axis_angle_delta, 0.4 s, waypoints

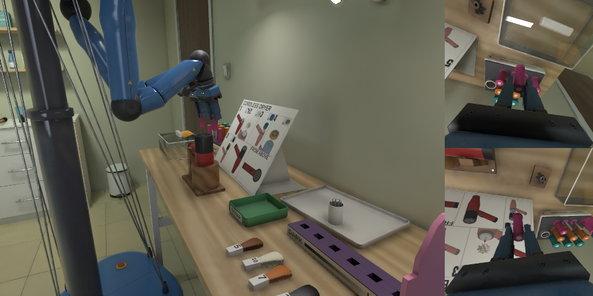R 406 -240 212, 28 -1 -96, 9 100 1, 24. L 509 -26 187, 19 -4 -98, 21 98 0, 24. Base. Camera -320 -1076 377, 65 72 -26, 73 -68 -3

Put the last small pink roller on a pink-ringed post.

right position: 0.0 -0.1 0.0; gripper: 2.0
left position: 7.4 1.3 -1.4; rotation: -0.14 -0.96 0.22 4.7; gripper: 2.0
base: 0.0 0.0 0.0
